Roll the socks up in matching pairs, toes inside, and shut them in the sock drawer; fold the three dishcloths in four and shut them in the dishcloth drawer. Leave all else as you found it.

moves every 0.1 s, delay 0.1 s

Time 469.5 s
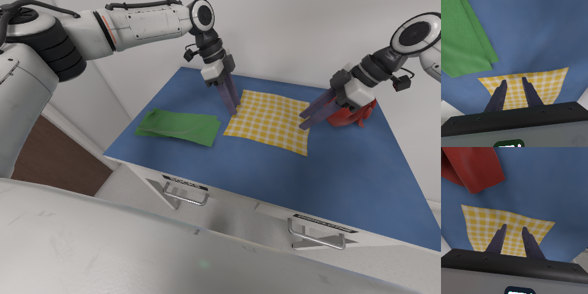C554 R569590335465593512470500405043e618542258 L515590351540591487530500595042e430527313 E514554

R505504505499501500500 L508503507500501500500
R506506507e498498501 L510506509
R507506508500501500500 L511506510500501500500
R506505507 L509506508500501500500
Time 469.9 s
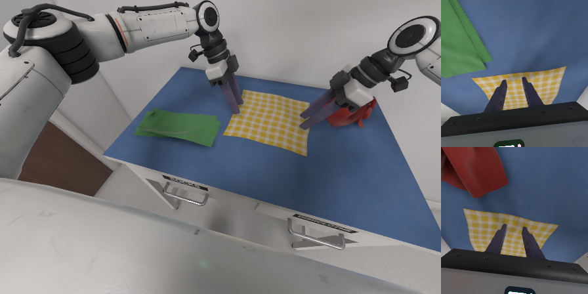C554 R571592338464593511469500405043e617542259 L518592355540591486531500595042e434528314 E514554

R504506504500501500500 L506506506
R502505502 L503505503
R501504501 L501504501
R500503500 L500503501
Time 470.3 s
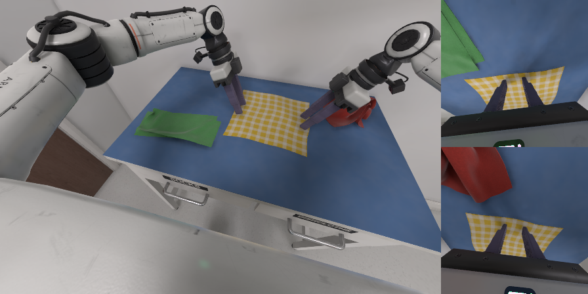C554 R573594339465593512468500405043e616542260 L521594357540591486532501595042e440530314 E514554

R500503500 L500503500
R500503500 L500503500
R500503500 L500503500
R500502500500500500497
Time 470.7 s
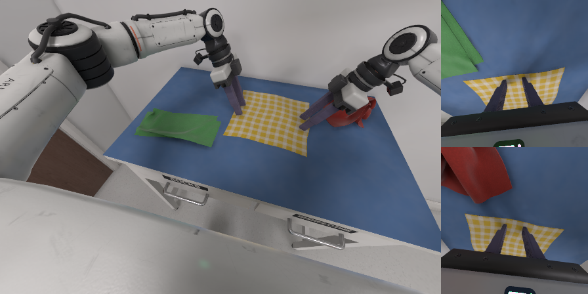C554 R573595340465593512468500405043e616543260 L521595357540591486532500595042e440531314 E514554

hold
hold
R500502500500500500496
hold
R500502500500500500503
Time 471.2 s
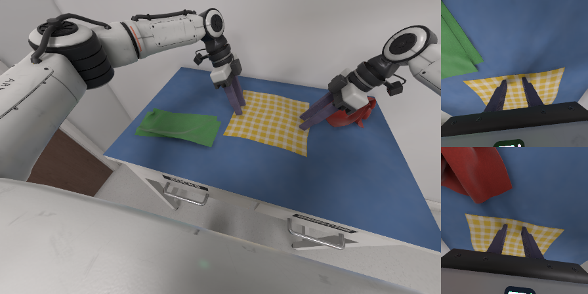C554 R573595340465593512468500405039e617543260 L521595357540591486532500595042e440531314 E514554

hold
hold
R500502500499500500496 L500503500500501500496
R500502500499500500496
R500502500500500500500 L500503500500500500496
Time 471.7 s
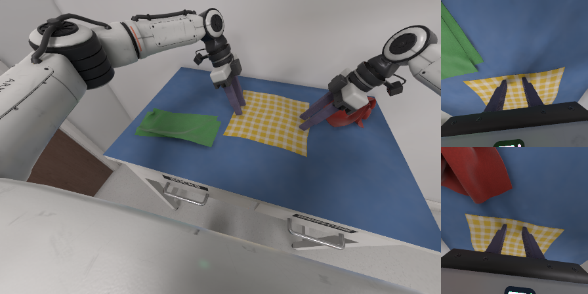C554 R573595340465593512468500405042e616543260 L521595357540590486533500595041e440531314 E514554

L500503500500500501496
hold
L500503500500500500500
R500502499500500500497
